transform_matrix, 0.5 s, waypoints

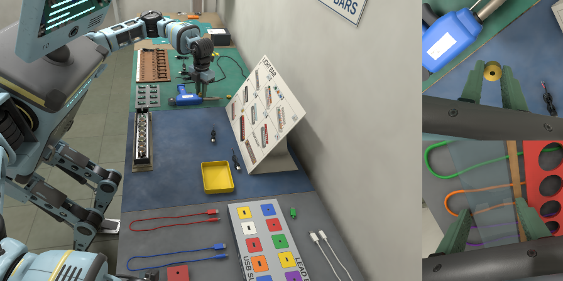R 553 -582 22, 0 0 -100, 96 29 0, 61. L 533 332 91, 0 0 -100, 82 -57 0, 23. Base. Camera 675 -747 770, -6 75 -66, 99 12 4
right matrix: -0.285 0.958 0.003 0.553 0.958 0.285 -0.001 -0.582 -0.002 0.002 -1.000 0.022; gripper: 0.061
left matrix: 0.572 0.820 -0.001 0.533 0.820 -0.572 0.001 0.332 0.000 -0.001 -1.000 0.091; gripper: 0.023
base: 0.000 0.000 0.000

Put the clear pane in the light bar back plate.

right matrix: -0.277 0.961 0.003 0.553 0.961 0.277 -0.001 -0.582 -0.002 0.002 -1.000 0.030; gripper: 0.048
left matrix: 0.572 0.820 -0.001 0.533 0.820 -0.572 0.001 0.332 0.000 -0.002 -1.000 0.091; gripper: 0.017
